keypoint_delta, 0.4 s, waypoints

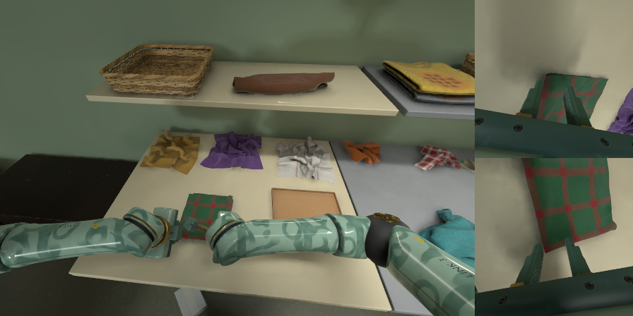R -44 541 213, -15 91 38, 8 -38 92, 35. L -182 543 225, 4 92 38, 8 -39 92, 33. Base. Head 6 46. Camera 1406, 0 72 70, 100 0 0

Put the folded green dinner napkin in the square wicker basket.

R502463521497504460498518473 L502462522497517475496505457
